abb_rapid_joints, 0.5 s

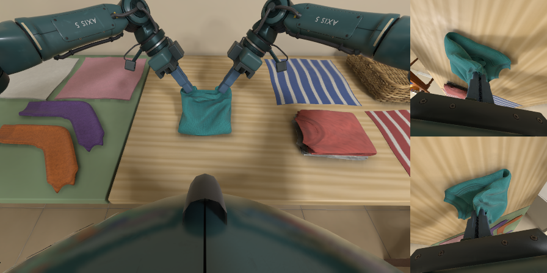R joints 92 25 -97 67 -54 71 -51, 547 -51 86, -14 54 -83, -98 3 19, 3. L joints 90 25 -94 66 -57 73 -54, 548 48 87, -15 -54 -83, 99 -3 -16, 3. Torso joints 306. Base. Head 0 52. Camera 104 0 427, 62 0 -79, 0 -100 0
T_ROB_R: MoveAbsJ [91.6,25.4,-97.4,66.7,-54.0,71.2,-51.0], vmax, fine, tool0;
T_ROB_R: g_MoveTo 3.4;
T_ROB_L: MoveAbsJ [89.7,24.7,-93.7,65.7,-57.0,73.0,-54.2], vmax, fine, tool0;
T_ROB_L: g_MoveTo 3.1;
Set_torso [306.3];
Set_base [0.0,0.0,0.0];
Set_head [-0.1,51.9];

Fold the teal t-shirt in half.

T_ROB_R: MoveAbsJ [86.8,20.0,-97.3,54.5,-53.2,74.0,-56.6], vmax, fine, tool0;
T_ROB_R: g_MoveTo 0.0;
T_ROB_L: MoveAbsJ [85.0,19.1,-93.6,53.3,-56.2,75.4,-60.9], vmax, fine, tool0;
T_ROB_L: g_MoveTo 0.0;
Set_head [0.0,51.9];
